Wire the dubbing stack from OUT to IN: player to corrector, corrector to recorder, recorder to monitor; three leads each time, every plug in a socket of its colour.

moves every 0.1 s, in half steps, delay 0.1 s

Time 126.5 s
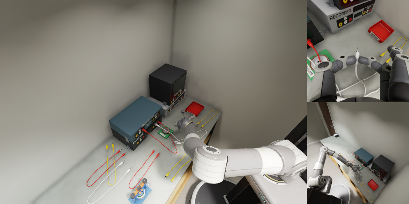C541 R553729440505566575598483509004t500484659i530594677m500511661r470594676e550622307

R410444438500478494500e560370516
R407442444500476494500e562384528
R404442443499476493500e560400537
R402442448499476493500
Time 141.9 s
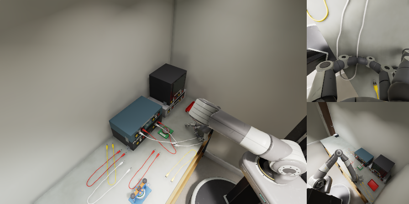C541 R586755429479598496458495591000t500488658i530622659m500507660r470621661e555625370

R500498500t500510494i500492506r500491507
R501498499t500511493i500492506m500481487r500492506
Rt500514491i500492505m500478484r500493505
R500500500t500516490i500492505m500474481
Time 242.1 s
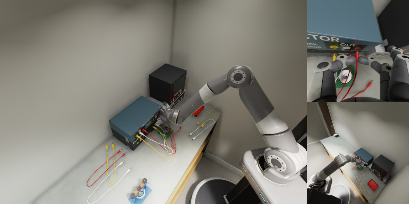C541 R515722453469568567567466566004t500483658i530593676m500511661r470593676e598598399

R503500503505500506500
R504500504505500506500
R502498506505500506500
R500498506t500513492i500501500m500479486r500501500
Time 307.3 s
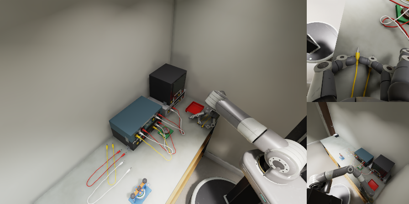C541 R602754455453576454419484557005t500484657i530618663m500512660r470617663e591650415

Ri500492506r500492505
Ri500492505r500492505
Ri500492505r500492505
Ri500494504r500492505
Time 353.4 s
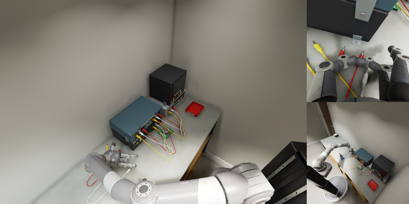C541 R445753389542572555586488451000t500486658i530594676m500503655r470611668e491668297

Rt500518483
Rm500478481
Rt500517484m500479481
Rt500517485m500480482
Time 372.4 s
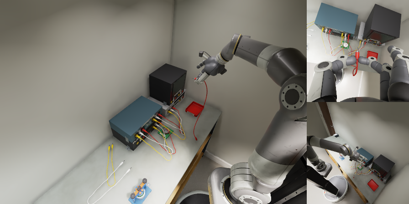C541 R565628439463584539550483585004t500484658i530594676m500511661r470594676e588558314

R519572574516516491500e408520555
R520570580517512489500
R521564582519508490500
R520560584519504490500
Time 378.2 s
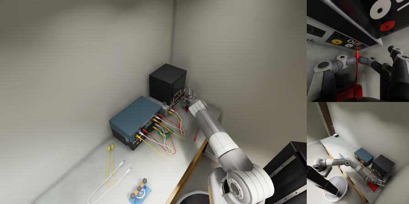C541 R579746534483544588553428546004t500484658i530593677m500511661r470593677e564655399

R497496505t500515490i500499500m500476483r500500501
R493496505t500517489i500501499m500472480r500502500
R490496506t500519487i500502499m500469476r500501499
R490498506t500521486i500502499m500467473
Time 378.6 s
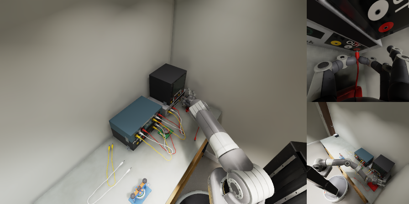C541 R578745535482543588553429546004t500484658i530593677m500512662r470594677e564655399

R488498505t500522485m500465471r500501499
R485498506
R484498507
R484498507
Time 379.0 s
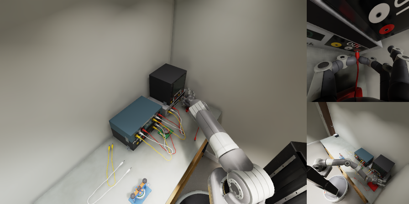C541 R577745535483544588553429546004t500484658i530594676m500512662r470594676e564656399

R485498506
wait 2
R495498502t500514491m500476484
R500500500t500502499m500495498
R500500500t500499500m500501500
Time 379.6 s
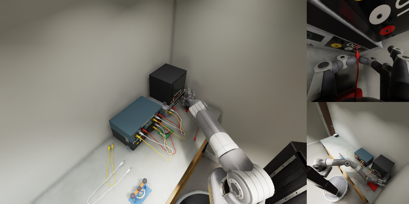C541 R577745535483544588553429546004t500484658i530594676m500512662r470594676e564656399

R500500500500502500500t500497500m500503500
R504502497498508499500t500496500m500504500
R511502497496514498500t500493500i500506498m500508500r500506497
R514502499496520495500t500496500i500515492m500507499r500518491
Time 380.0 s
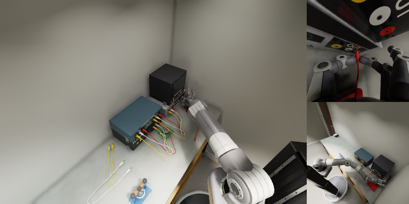C541 R577746535486544589555429544010t500482658i530594676m500515662r470594676e562655398

R511504501496524495500t500498500i500517491m500504499r500520489
R504504500497516496500i500516490m500501499r500513492
Ri500514490m500499499r500510493
Ri500512491r500509493
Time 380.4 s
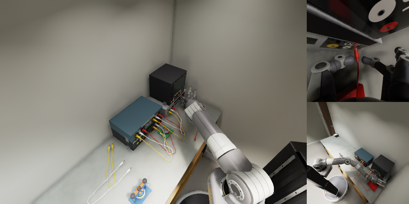C541 R579746535498546589558428539018t500478658i530613666m500520661r470612667e557656397

R500498500i500509493r500509493
Rt500504500i500505496m500495500r500513489
Rt500505500i500502498r500508493
Rm500495500
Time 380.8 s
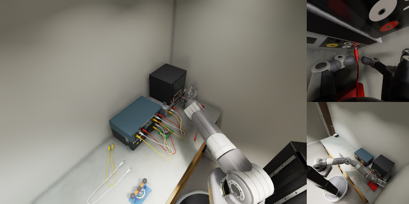C541 R579746535499546589558428538016t500479658i530624658m500518660r470619661e557656397

Rt500504500m500495500
R502500501t500498500m500495500
Rm500495500
Rt500504498i500499501m500494497r500500501
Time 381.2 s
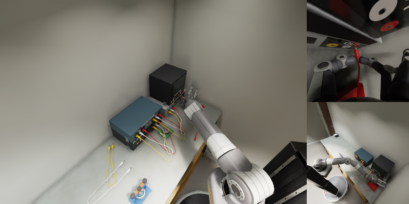C541 R579746535499546589558428538007t500482658i530625657m500512661r470624657e557656397

Rt500513493i500494505m500482488r500495504
Rt500522487i500493506m500471478r500492506
Rt500524484i500492506m500468473
R502500501499500502500t500524484i500492506m500467473r500492506
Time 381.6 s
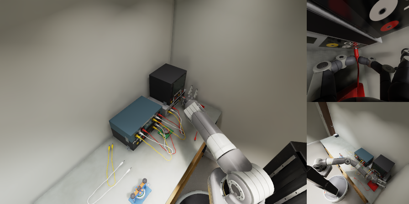C541 R579746535499546589557428539005t500482658i530619661m500510660r470618662e557656397

Rt500525483i500492506m500466472r500492505
R502498501i500492505r500492505
Ri500492505r500492505
Ri500492505r500493504
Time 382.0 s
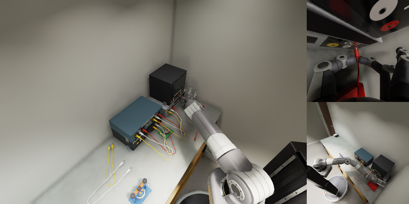C541 R579746535498547588558428539004t500483659i530609668m500511661r470609668e557655397

Ri500492505m500465471r500493504
Rt500525483i500492505r500494504
Ri500493504r500495503
Rr500494503
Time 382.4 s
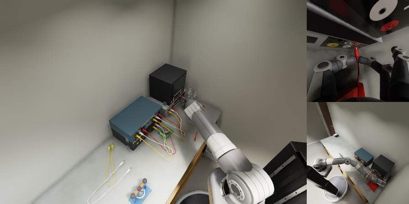C541 R579746535498547588558428539004t500483659i530601674m500511661r470602672e557655397

Ri500498501r500494503
R501496503
hold
R497496505
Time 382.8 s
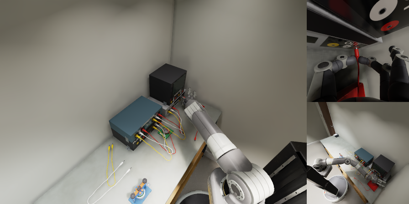C541 R579746534498547588558428539004t500483659i530597676m500511661r470595676e557655397

R494496506
R492496510
R489496512
R486496513
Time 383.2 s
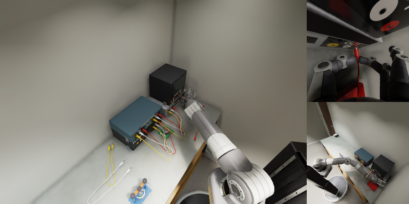C541 R579746535499547588558428539004t500483659i530597676m500511661r470595676e557656397

R484494516
R482494520
R480494521
R474494522
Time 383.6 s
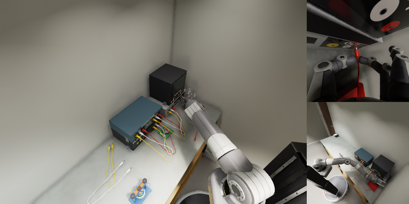C541 R579747535499547588558428539005t500483659i530597676m500511661r470595676e558656397

R471494523
R470494525
hold
hold
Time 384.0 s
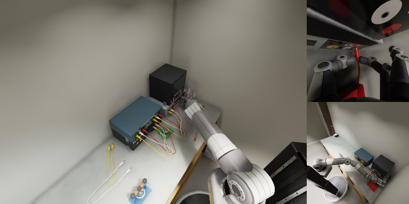C541 R579747535499547588557428539005t500484659i530597676m500512661r470595676e558656397

R487494511m500464471e508496502
R495494504t500518488i500507496m500473480r500508496e507492504
R498494504t500505495i500519488m500492492r500520489e502496501
R498490499t500495498i500519488m500507498r500520488
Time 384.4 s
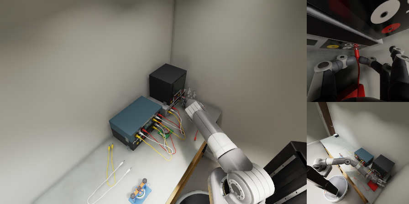C541 R579746535498547588558428539005t500483659i530604672m500511661r470603672e558655397

R500478479501494503500t500493499i500516489m500510499r500516489
R506466455501484503500t500493500i500513490m500511501r500514489
R513460439500472504500t500496501m500506501
R513460434498460508500t500499500m500501500
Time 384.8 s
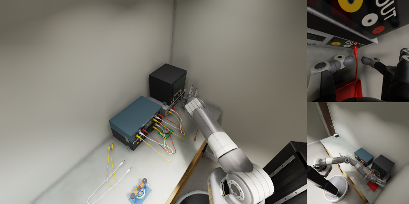C541 R579741529491546588555429543020t500477658i530622659m500521660r470621660e557648397

R513462434495454509500
R510464432495448509500
R506464430494444511500
R507470424490440510500
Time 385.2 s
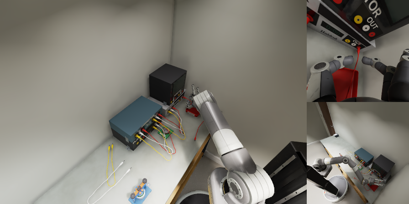C541 R581731512455546576538433563020t500477658i530625657m500521660r470624657e569635398

R506474419486438508500
R503486415481440506500
R502496414478444502500
R498506412476446498500
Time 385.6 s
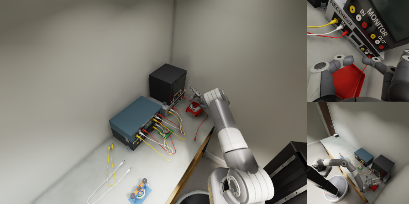C541 R581728494427552545509442581020t500477658i530625657m500521660r470625657e582634399

R495514410475446495500
R492520411474448490500
R492524411475448487500
R494526412477448483500
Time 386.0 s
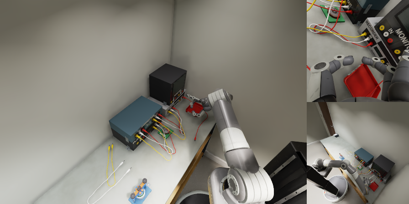C541 R579731477421561511478456587020t500477658i530625657m500521660r470625657e586636400

R498526412479446484500e494524503
R501526411481444485500e489524503
R505524412482444483500e486518504
R510522412484442484500e481514501
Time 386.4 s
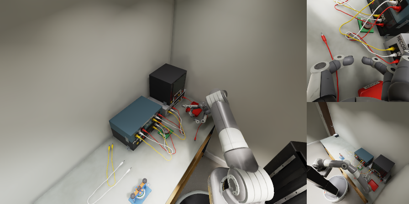C541 R579737457433569473441472576020t500477658i530625657m500521660r470625657e584639401

R510520414484442487500e474510497
R512518424486448488500e468506496
R512514436488456489500
R509510450491466491500
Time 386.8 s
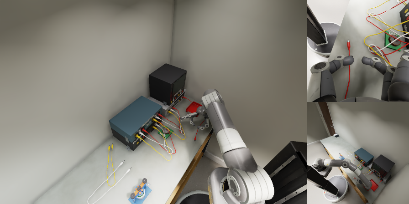C541 R582741439456571445414485549020t500477658i530625657m500521660r470625657e578640400

R508506465494476494500
R503504481
R501502494498496499500
hold
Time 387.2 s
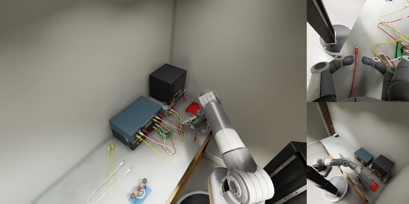C541 R584742433467570437407489536020t500477658i530625657m500521660r470625657e574639400

hold
R494516485498500499500
R490532472
R486542467498502499500
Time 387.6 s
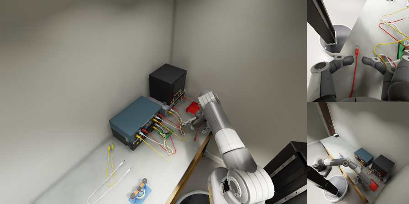C541 R583744431468570436407490536020t500477658i530625657m500521660r470625657e573640400

R488544468
R490540476501502498500e479514497
R492530486e483512498
R496516491r500498502e491508500
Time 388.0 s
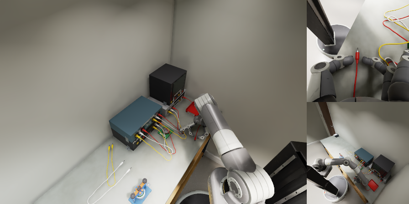C541 R580754425467570437408490538020t500477658i530625657m500521660r470628654e569643399

hold
R499504497r500495505
Rr500493506
Rt500504501m500496500r500494505
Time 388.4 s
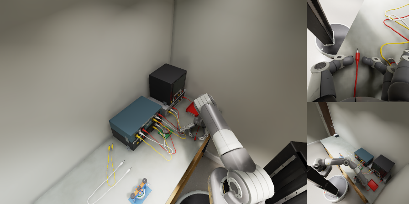C541 R580754424466570438408489538020t500477657i530625657m500521660r470629653e568643399

Rm500495500r500496504
Rt500504500
Rt500504500m500495500
Rm500495500
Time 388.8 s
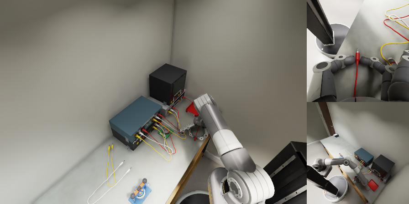C541 R580754424466570438408490538012t500481658i530625657m500516660r470629653e568643399

Rt500503500m500495500
Rt500504500m500495500
Rt500501500m500499500
Rt500507496i500498502m500487493r500494505
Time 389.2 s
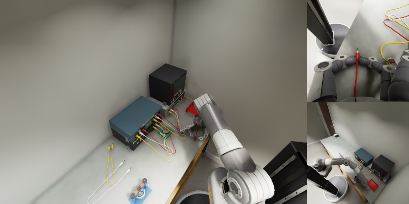C541 R580754424466570438408489538005t500484658i530625657m500512661r470629653e568643399

Rt500516490i500495505m500474482r500491508
Rt500522485i500491508m500466473r500492507
Ri500491507
Rt500523484i500492506m500465472
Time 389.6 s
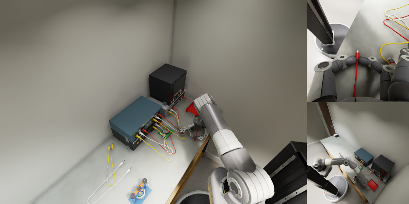C541 R580754424466570438408489538004t500484659i530618663m500511661r470628654e568643399

Ri500492506
Ri500492505
Rt500524483i500492505
R501502498
